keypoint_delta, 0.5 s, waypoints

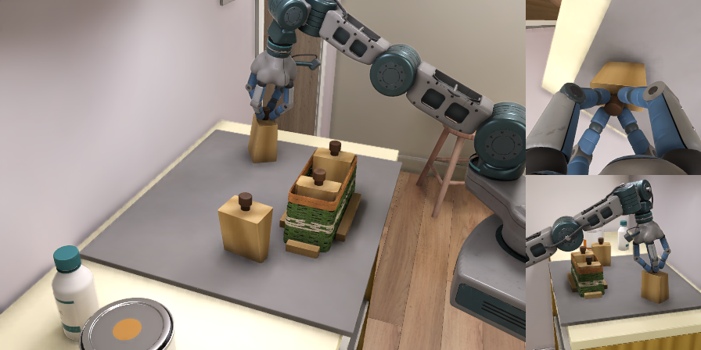R 13 476 1140, -16 97 18, -55 6 -83, 21, tips 0 -19 158, 22 0 158, 0 21 158, -19 0 158. Camera 617, 1 50 86, 100 -1 0

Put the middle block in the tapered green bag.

R498485498492501485512498516t500523487i467500480m500468480r530500480
